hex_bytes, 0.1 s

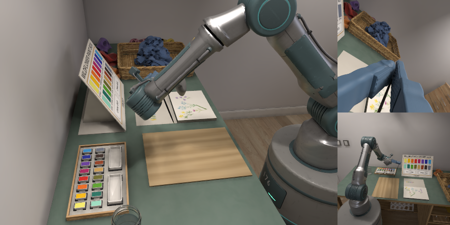R -35 407 854, 8 15 99, 89 -46 0, 1. Base. Camera 671, 2 55 84, 100 -4 0

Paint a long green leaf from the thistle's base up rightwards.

8237BC6CD88B830818FFB800800800
